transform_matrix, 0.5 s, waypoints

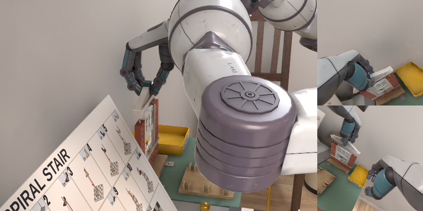R 633 -265 975, 0 0 -100, 100 0 0, 26, tips 22 34 153, 33 81 155, 9 82 154. L 767 -74 976, 7 -1 -100, -100 4 -7, 10, tips 22 -43 153, 34 -72 154, 10 -74 155. Camera 555 933 1336, 17 -91 -37, -98 -19 1
right matrix: 0.000 1.000 -0.001 0.633 1.000 0.000 0.000 -0.265 0.000 -0.001 -1.000 0.975; gripper: 0.026; thumb: 0.022 0.034 0.153; index: 0.033 0.081 0.155; middle: 0.009 0.082 0.154
left matrix: -0.038 -0.997 0.070 0.767 -0.999 0.038 -0.012 -0.074 0.009 -0.070 -0.997 0.976; gripper: 0.010; thumb: 0.022 -0.043 0.153; index: 0.034 -0.072 0.154; middle: 0.010 -0.074 0.155

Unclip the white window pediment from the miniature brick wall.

right thumb: 0.022 0.035 0.153
left matrix: -0.039 -0.997 0.069 0.764 -0.999 0.039 -0.011 -0.068 0.008 -0.069 -0.998 0.983; gripper: 0.000; thumb: 0.025 -0.068 0.144; index: 0.031 -0.060 0.149; middle: 0.008 -0.061 0.149
